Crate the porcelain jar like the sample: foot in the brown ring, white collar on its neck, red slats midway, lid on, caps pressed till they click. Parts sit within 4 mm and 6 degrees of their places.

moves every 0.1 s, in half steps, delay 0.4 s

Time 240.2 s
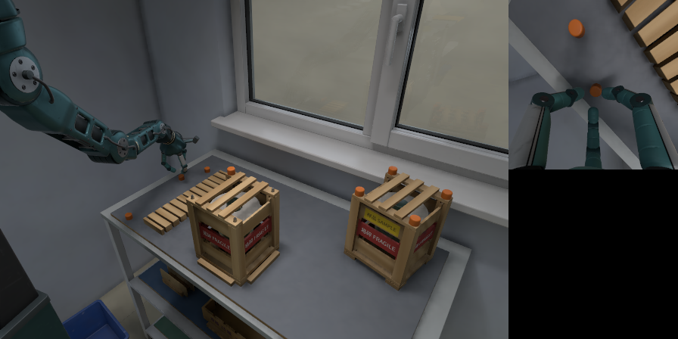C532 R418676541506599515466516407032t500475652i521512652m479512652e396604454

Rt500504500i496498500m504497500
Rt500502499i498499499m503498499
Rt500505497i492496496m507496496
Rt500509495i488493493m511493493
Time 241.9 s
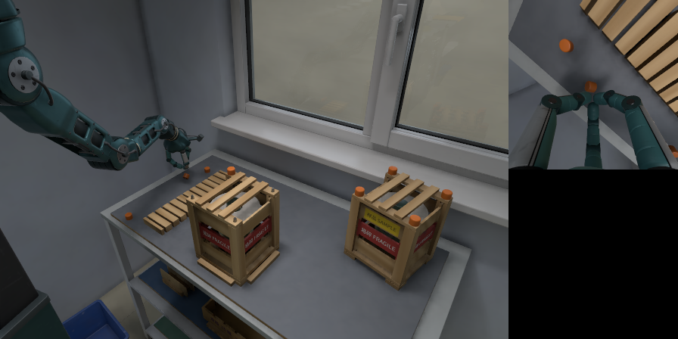C532 R425669535506599513454514413002t500489649i506504648m492505648e397606450

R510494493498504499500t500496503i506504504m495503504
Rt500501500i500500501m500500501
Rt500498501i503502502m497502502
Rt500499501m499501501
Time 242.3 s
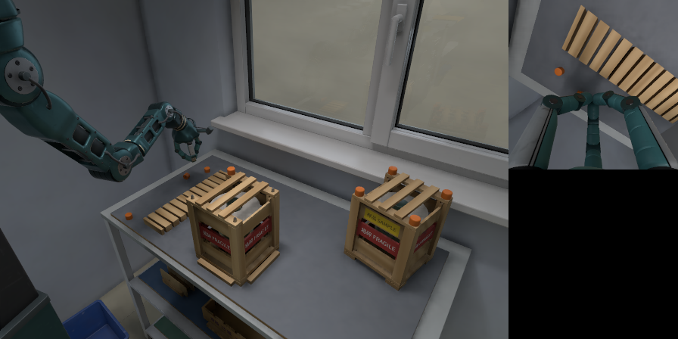C532 R437656524507599511439513422006t500488650i508505649m490506649e399611443

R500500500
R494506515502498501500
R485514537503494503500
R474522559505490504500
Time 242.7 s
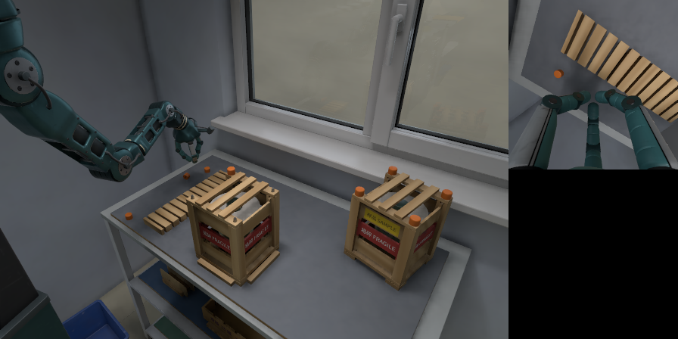C532 R437656524507599511439513422011t500486652i511506652m488507652e400611443

R468528572507488504500
R468532572508488507500
R471528562508488507500t500502500i499500500m501499500
R478524548509490505500t500505500i496498500m504497500
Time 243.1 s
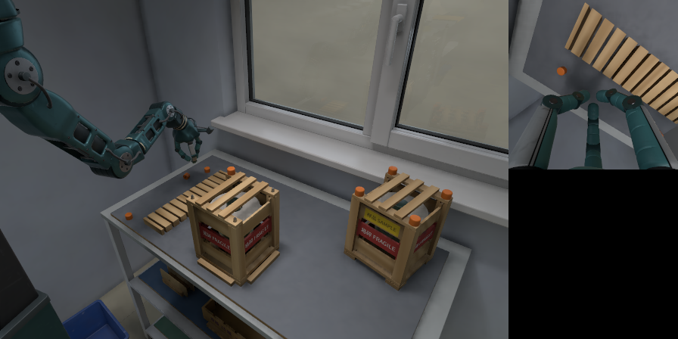C532 R435657529506599512441513420013t500485653i512507652m487508653e400609445

R486522533508492502500t500505500
R493516517t500505500i496498500m505497500
R496508505502498501500t500505500i496497500m505497500
Rt500505500i496497500m505497500
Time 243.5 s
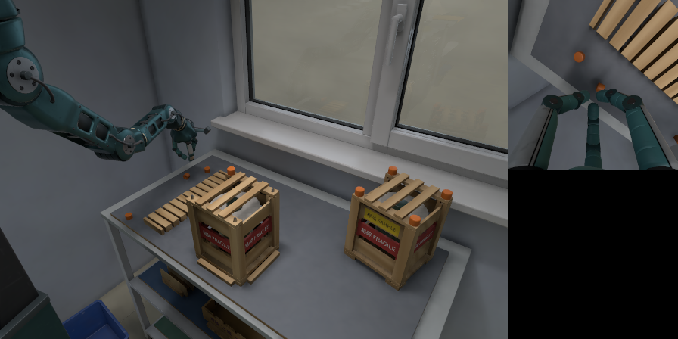C532 R428664543501599517447515416012t500486653i512507652m487507653e400602454

R500500500t500502499m503498499
Rt500506497i494497496m507496496
Ri494496496
R500508500e500508500
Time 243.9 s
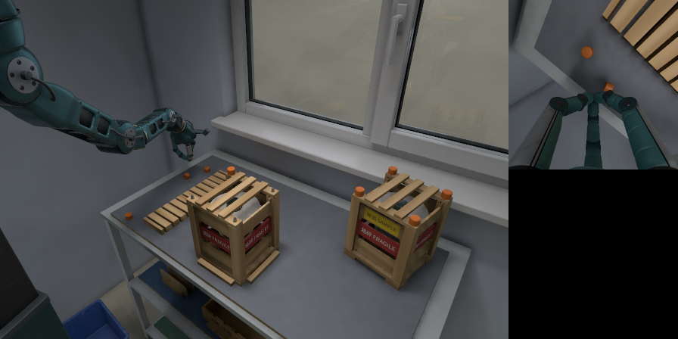C532 R427666546499598520450517415001t500492653i508505653m492505653e401599458

R500522500e500522500
R500538500e500538500
R500544500e501546498
R500540500e501544498
R500526500e501528498
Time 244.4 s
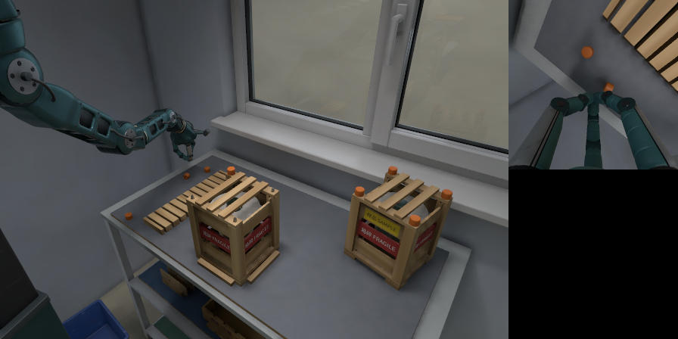C532 R427667546499598520450517415000t500493653i507504653m493504653e401599458

hold
R500500500t500505498
Rm505497497
hold
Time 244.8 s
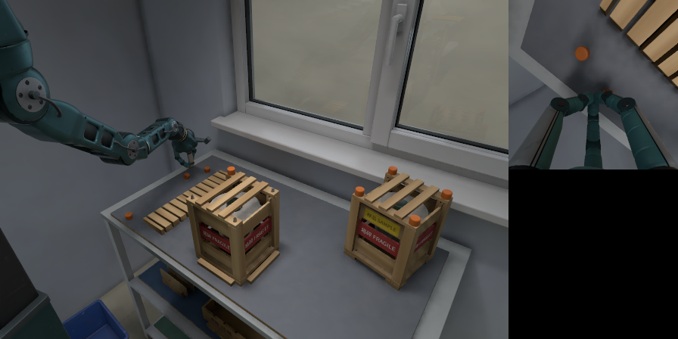C532 R427676546499598520450517415000t500493653i507504653m493504653e401607458

hold
R500518500i495497497
R500534500
R500538500t500504497
R500530500
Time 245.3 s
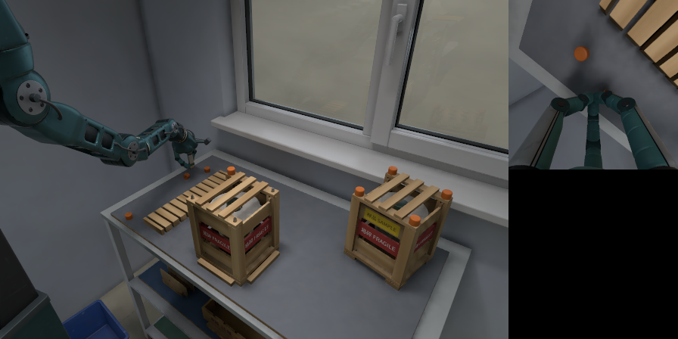C532 R427676546499598520450517415000t500493653i507504653m493504653e401609458

R497518495
R495506490
R493496488
R493492488
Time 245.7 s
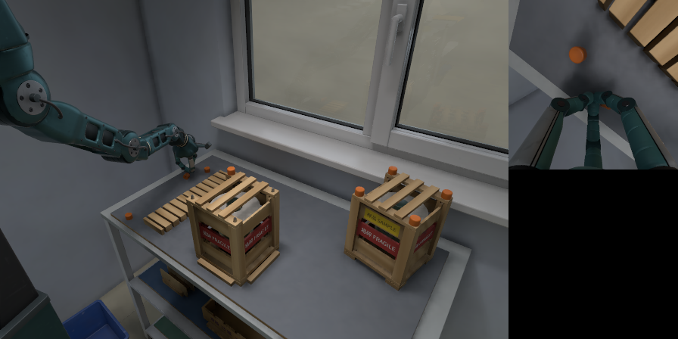C532 R427682547499598520450517415000t500493653i507504653m493504653e402606460

R493490490
R495492490
R495494490
R495492490
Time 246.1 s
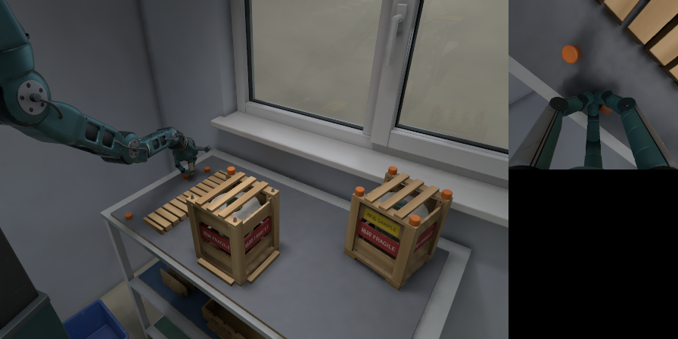C532 R426684545499598520450517415000t500492652i507504653m493504653e401608458

R493494488
R493494488t500504498
R493496488
R493496490
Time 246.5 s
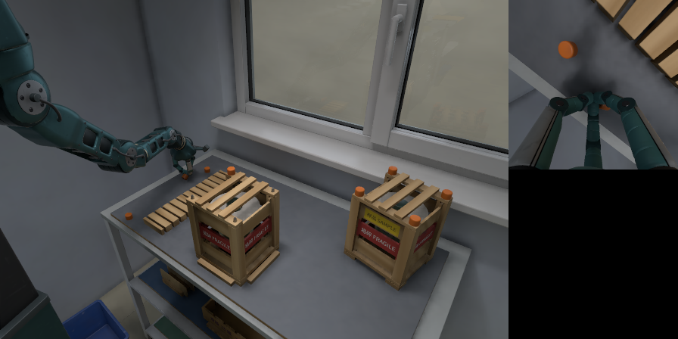C532 R425682543499598520450517415000t500492652i507504653m493504653e400612455

R493498490m504497497
R493496488
R496476491t500498499i500500499m499500499
R499458498t500488500i509505500m490506500
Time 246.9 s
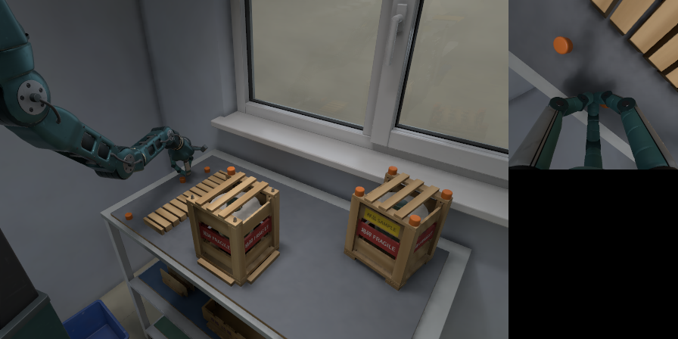C532 R423680540499598520450517415000t500492653i507504653m493504653e398616450

R500464500t500482500i515508500m485509500
hold
hold
hold
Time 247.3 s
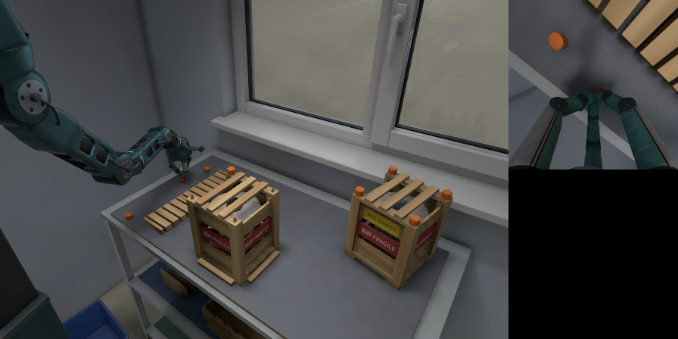C532 R422678538499598520450517415000t500492652i507504652m493504653e397618448

hold
hold
R500496500t500501500
R500484500m501500500e500484500
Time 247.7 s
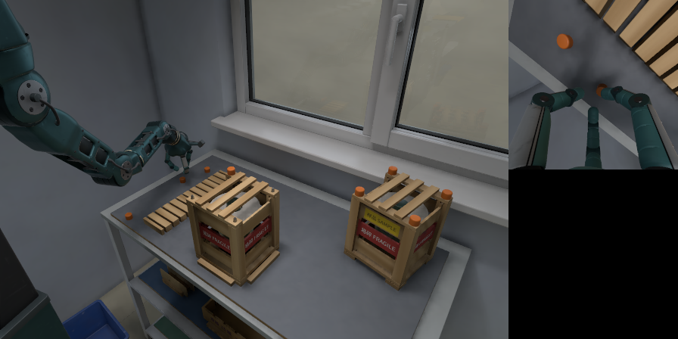C532 R422674538499598520450517415032t500475652i520512652m479512653e397618448

R500470500e500468500
R500466500e500462500
R500476500e500476500
R500490500e500490500
hold
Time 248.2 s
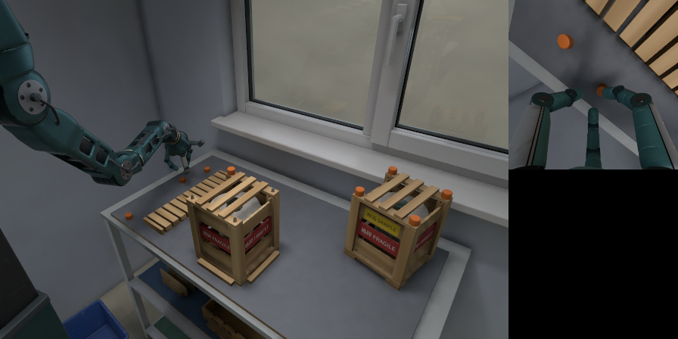C532 R422673538499598520450517415034t500475652i522513652m478513653e397617448

hold
R495520496487500500500
R492536491475500501500
R492540493471500500500
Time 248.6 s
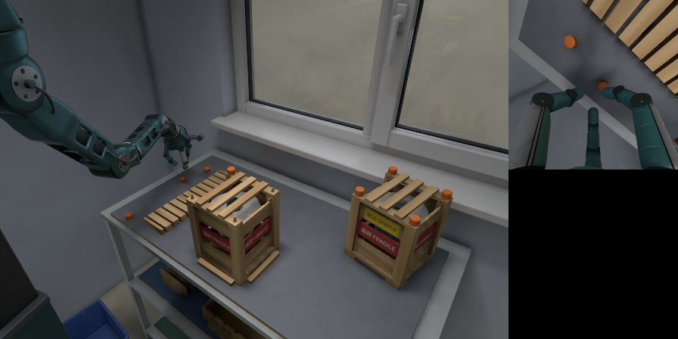C532 R422668538499598520450517415034t500475652i522513652m478513653e397612448

R493532496477500500500
R495518496488498499500
hold
R501498498500500500500
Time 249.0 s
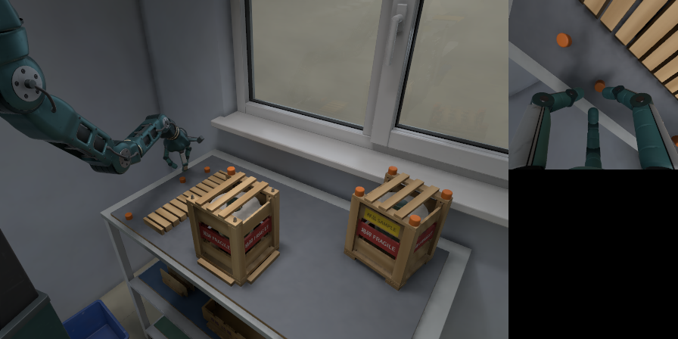C532 R421672537499599511450509414034t500475652i522513652m478512653e397609452

hold
hold
R500520500
R501538502t500502500i498499500m503498500
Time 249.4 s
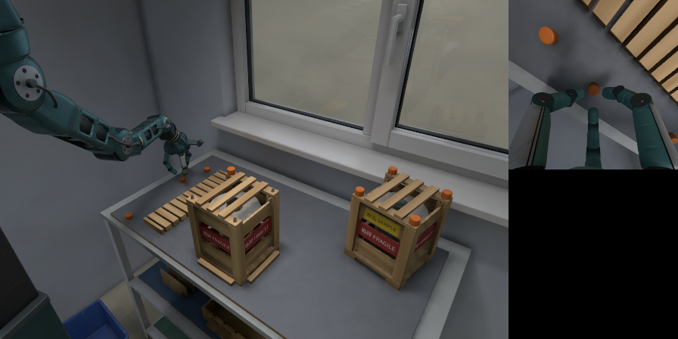C532 R420676536500600501450500413034t500475652i522513652m478512653e398604457

R500544500498500499500t500508500i493496500m505497500
R501536502t500510500i494496500
R500522500t500505500m505497500
R500508500i496498500m505497500
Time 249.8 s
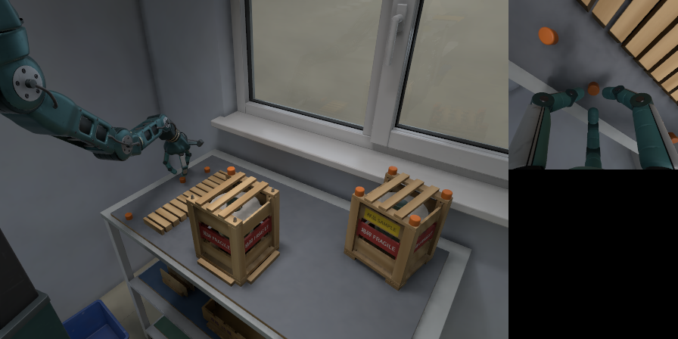C532 R421677536499600501450500413034t500475652i522513652m478512653e398603458

Rt500502499i495497498m504498498
Rt500507497i491495495m508495495
Rt500510495i487492492m512493492
Rt500508496i489494494m511494494
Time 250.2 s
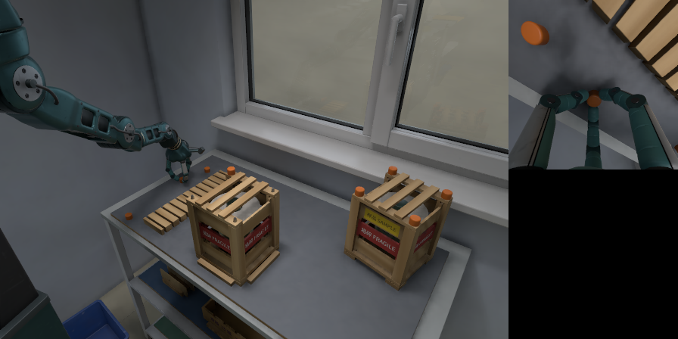C532 R421684536500600500450500413021t500483653i517510653m482510653e399597463

Ri490494495m510494495
Rt500508497i489493495m511493495
R500500500t500509496i488493494m512493494
R500490500e499492498
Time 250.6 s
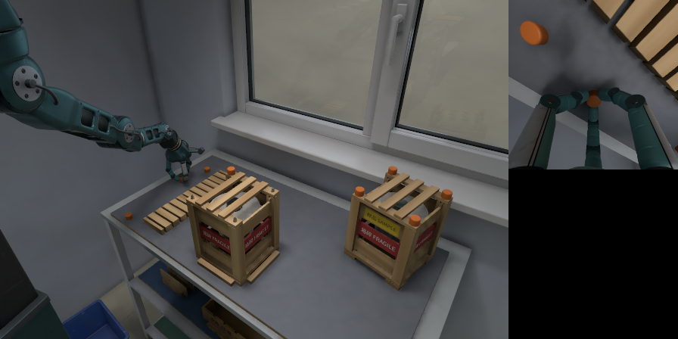C532 R421685536500600500450500413019t500484652i516509652m484509652e399598463

R500474500e499476498
R500456500e498468493
R501448498e498468491
R501450498e498468491
R500458500e501462498
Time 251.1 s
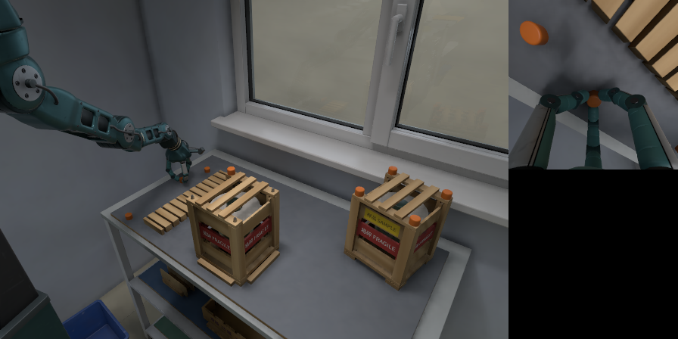C532 R421684536500600500450500413019t500484652i516509652m484509652e399597463

R500474500e501448511
Re501464511
R499498502
hold
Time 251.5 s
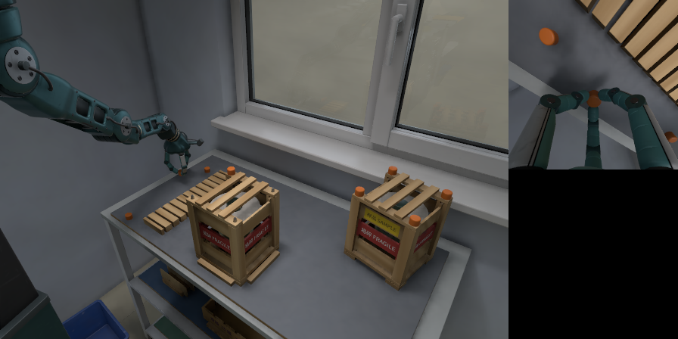C532 R421674536500600500450500413019t500484652i516509652m484509652e399591461

hold
R500498500
R507488498500504500500
R520468495496512501500
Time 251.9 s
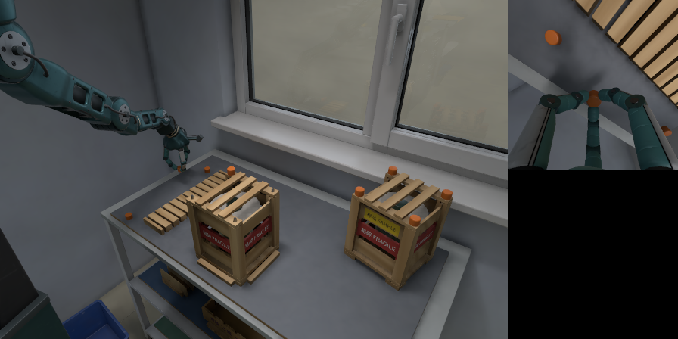C532 R421671536500600500450500413019t500484652i516509652m484509652e399584463

R539448487494522500500
R561436476494530500500
R576438462493534502500
R584442454496534501500
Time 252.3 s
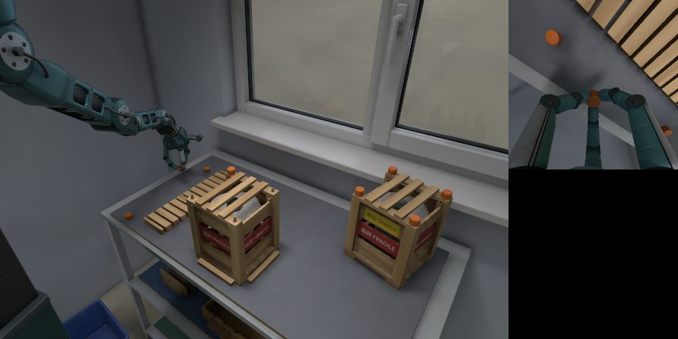C532 R421670536500600500449500414019t500484652i516509652m484509652e399585462

R587450446498532499500
R586456442498530499500
R584458439498530499500
R584460435498528499500
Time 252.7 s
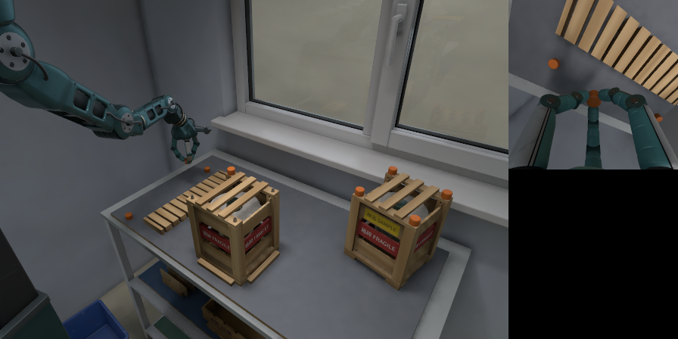C532 R432658531498600496434496425019t500484652i516509652m484509652e402588458

R581462430498528499500
R580462427498528499500
R576464424498526499500
R573462421498526499500
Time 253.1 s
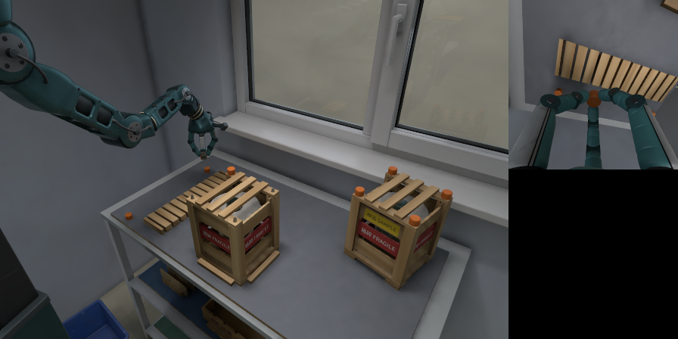C532 R450649520498600496419496442019t500484652i516509652m484509652e409591452

R570462418501526498500
R566462417501524498500
R563464414498524499500
R561464412498526499500
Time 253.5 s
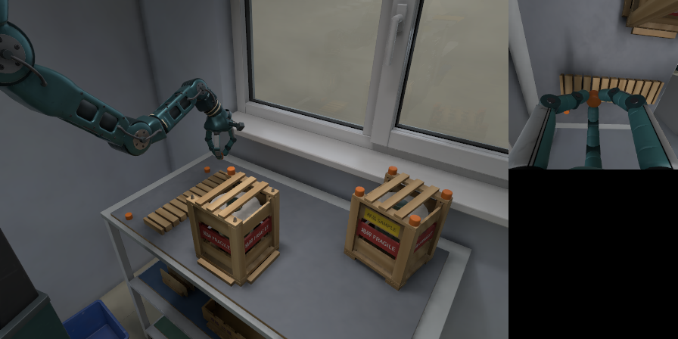C532 R467641505497600496409496459019t500484652i516509652m484509652e416593446

R559464411501526498500
R556466408501526498500
R553468405499526498500
R551470403499526498500
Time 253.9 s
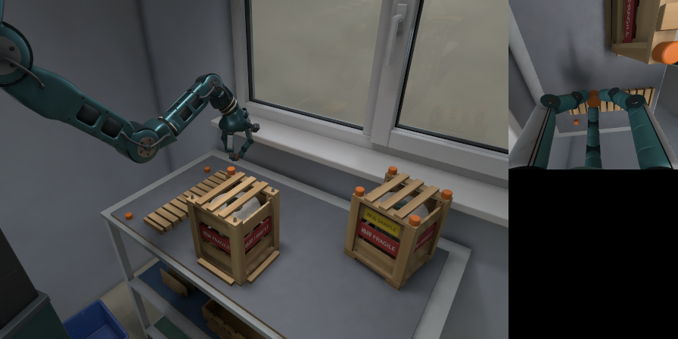C532 R481633488497600497403496477019t500484652i516509652m484509652e422594439

R547476403501526498500
R543482402501528498500
R538490407501528498500
R532498418501526498500
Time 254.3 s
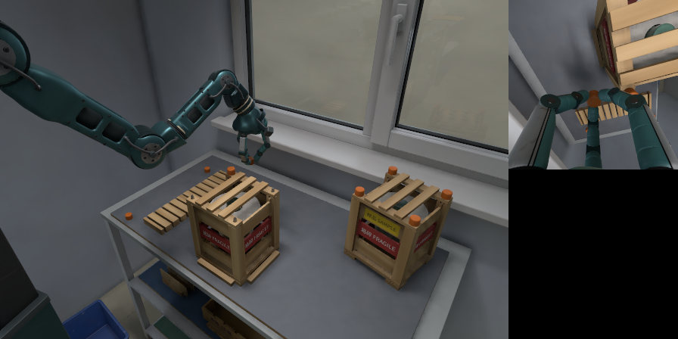C532 R493626469498600498400498495019t500484652i516509652m484509652e428594432

R524508434501524498500
R516514453501520498500
R509512469501514498500
R504506487
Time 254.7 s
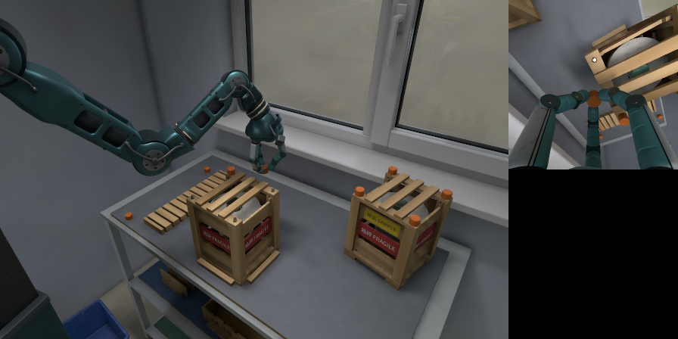C532 R502622449499600500401499515019t500484652i516509652m484509652e433594425

hold
hold
hold
R502504501498500501500
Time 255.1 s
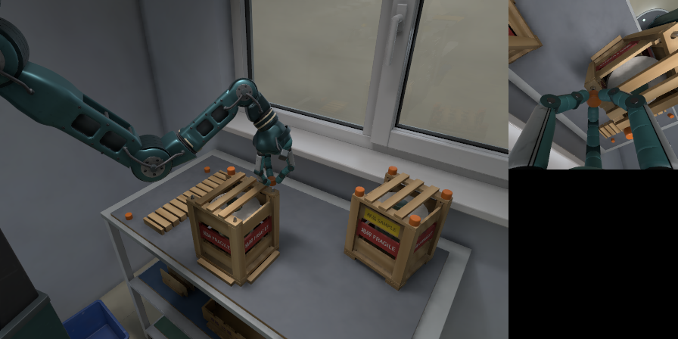C532 R506624437500600501405500530019t500484652i516509652m484509652e434595420

R502508501496502501500
R502510501
R500512500
R500512500
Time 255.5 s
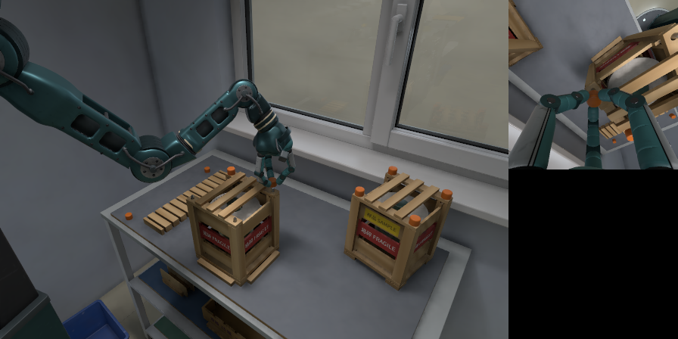C532 R506624437500600501404500530019t500484652i516509652m484509652e434595420

R500512500
R500508500
hold
hold
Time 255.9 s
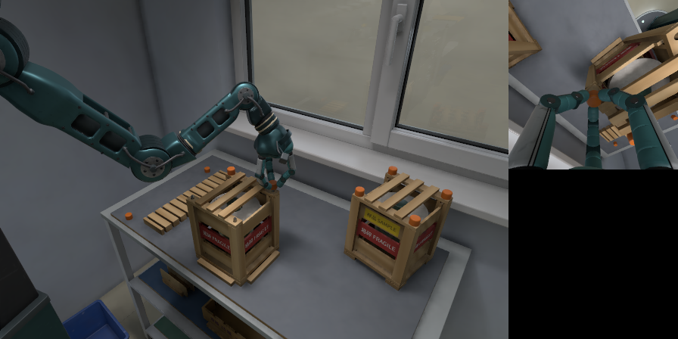C532 R507627437500600499405500530019t500484652i516509652m484509652e434595420

R498506499
R498512499
R500516500
R500514500
R500516500m511494495
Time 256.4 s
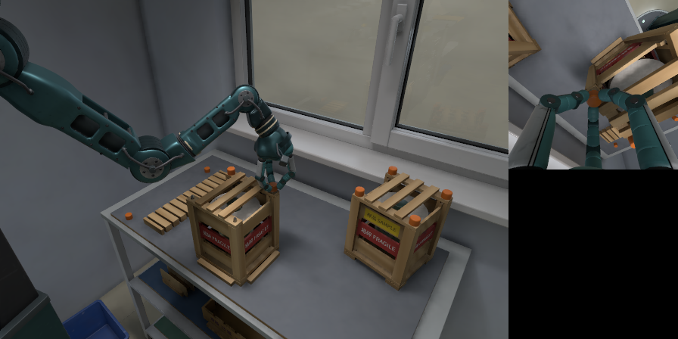C532 R507628437500600499405500530019t500484652i516509652m484509652e434596420

R500520500
hold
hold
R499510502
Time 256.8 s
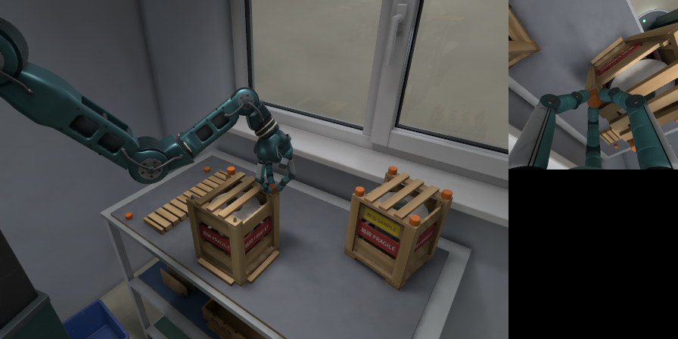C532 R506630437501600499405501531018t500484652i516509652m484509652e433596420

R499504502
R499498502
R499492502
R499492502
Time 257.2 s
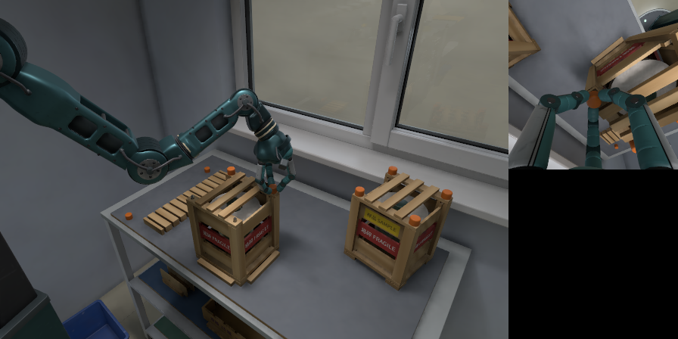C532 R507630437501600499405501530018t500484651i515509652m484509652e433596420

hold
Ri487492493m512494495
hold
Rt500506497i490494495m509496496
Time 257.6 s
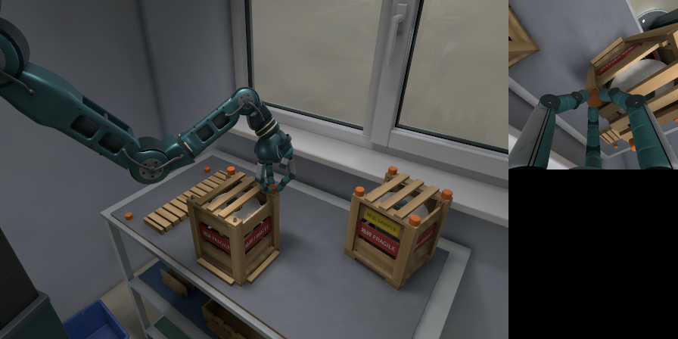C532 R507629437500600499405500531019t500484652i516509652m484509652e433596420

R500498500t500502499i497498498m503499498
R498500499t500499500i501500500m499500500
Rt500499500m499501500
Rt500498500i501501500m498501500
R500502500t500498500i502501500
Rt500497500i503502500m497502500
Rt500497500m498501500
Rt500497500
R498496501500498500500t500497500i502501500m499501500
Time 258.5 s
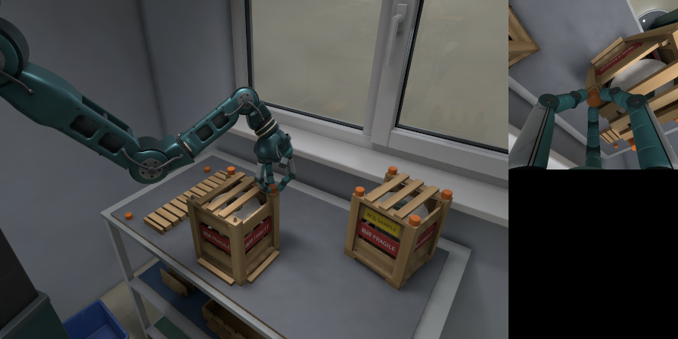C532 R506629437500600499405500530023t500482652i517510653m482510653e433596420

R491474504500494500500t500497500
R479450508500488500500
R448442522501476498500
R415452535499464498500
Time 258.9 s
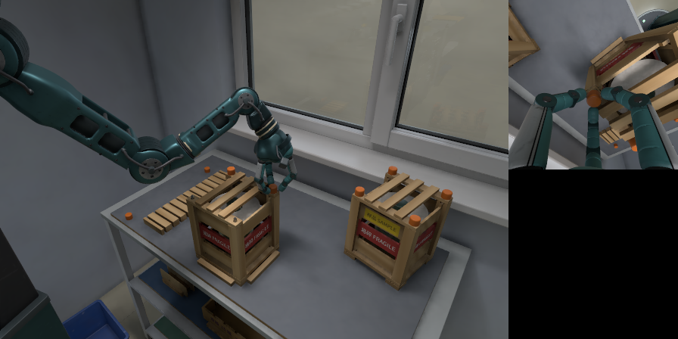C532 R507629437500600499405500530029t500478652i520512653m480512653e433596420

R388474547498458499500
R377494549499458502500
R375512551499460502500
R377522549499462502500
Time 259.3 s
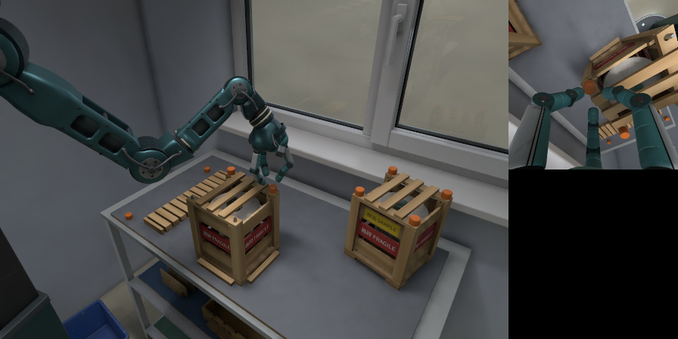C532 R502621439501600499402501522033t500475652i521512653m479512653e432597421

R378530548499464502500
R380538546499464502500
R381546544499466502500
R383550543499466504500
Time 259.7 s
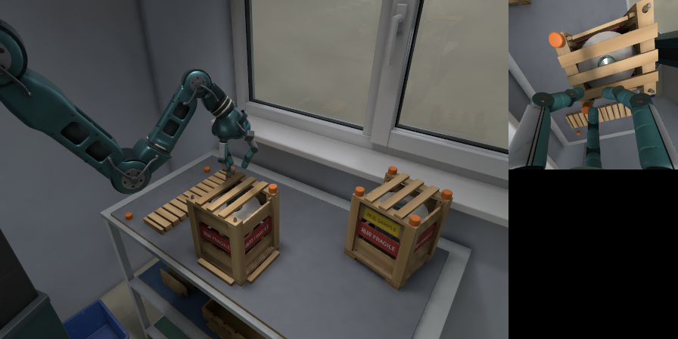C532 R478619449503600499400503493033t500475652i521512653m479512653e417605421

R386556542501466504500
R388560540501466504500
R389564538501466504500
R389566536501464504500
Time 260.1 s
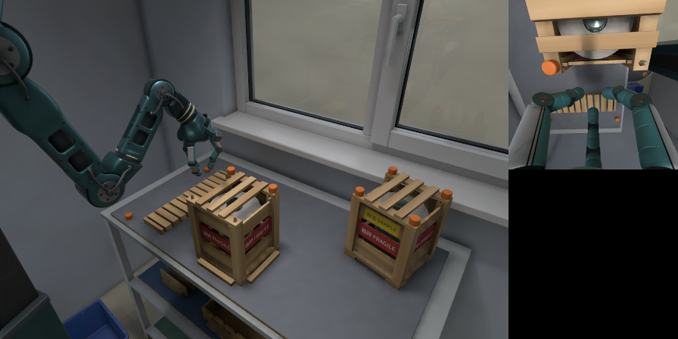C532 R453626458503600498405502467033t500475652i521512653m479512653e400611417

R389568536501464502500
R392570535501464502500
R394574536503464503500
R396576534503462505500
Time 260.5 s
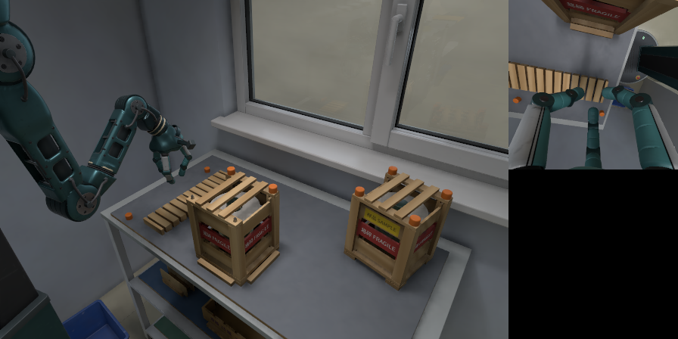C532 R430638467502600498416500446033t500475652i522512653m479512653e388614407

R401578532501462504500
R409576527501464502500
R424572524503468503500
R441564518503472503500
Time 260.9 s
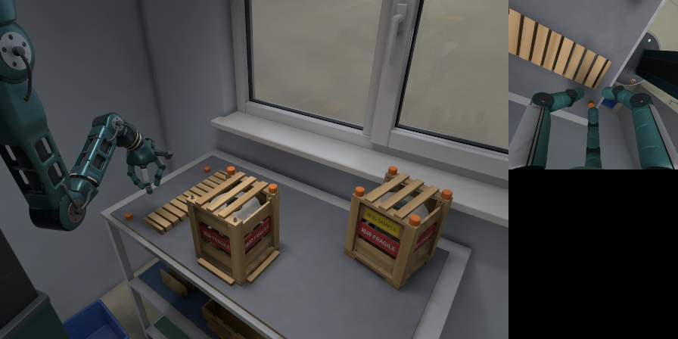C532 R407652474501600499433500426033t500475652i522512653m479512653e384614399

R459550513502476501500
R472538509502482499500
R486522504
hold
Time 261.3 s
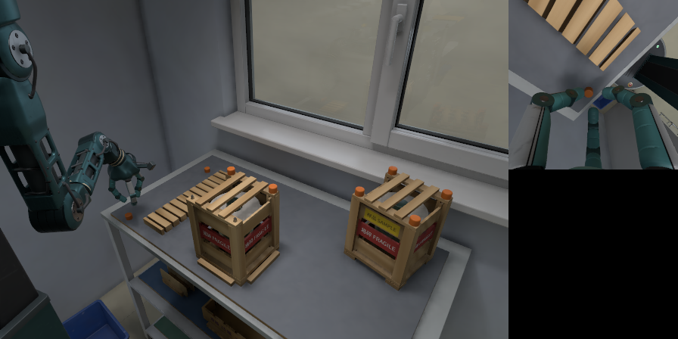C532 R388667479500600499454499411033t500475652i522512653m479512653e384614398

hold
hold
R502520501
R502538501t500502500i497498500m503498500
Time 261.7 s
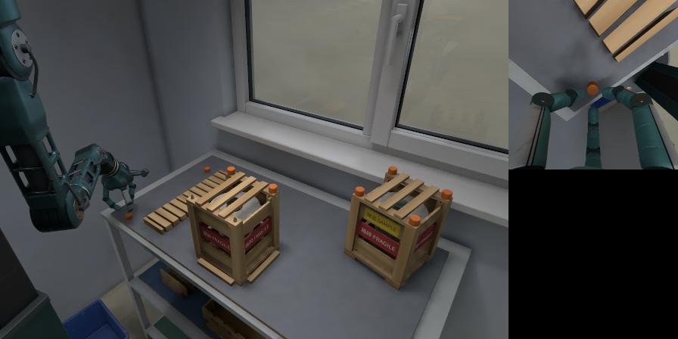C532 R382675481501600500466500406033t500475652i522512653m479512653e384614399

R500544500t500508500i495497500m505497500
R499538502t500510500
R500524500t500505500i495497500m505497500
Ri497498500m502499500
